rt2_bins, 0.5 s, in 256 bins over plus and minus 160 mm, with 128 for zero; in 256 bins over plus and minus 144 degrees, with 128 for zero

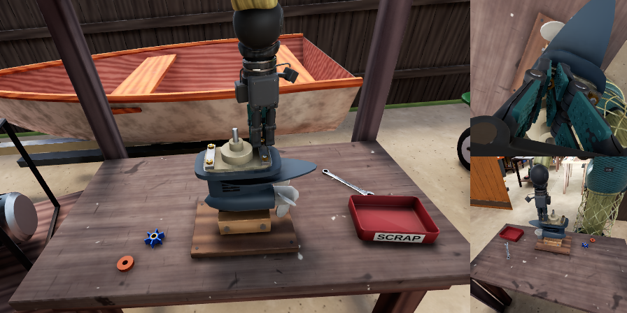R 739 -268 256, 1 -1 -100, -94 -35 0, 7. Base. Camera 237 -330 553, 80 20 -56, 20 -98 -7

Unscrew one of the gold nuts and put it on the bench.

0 128 128 129 128 128 181 255 128 128 128
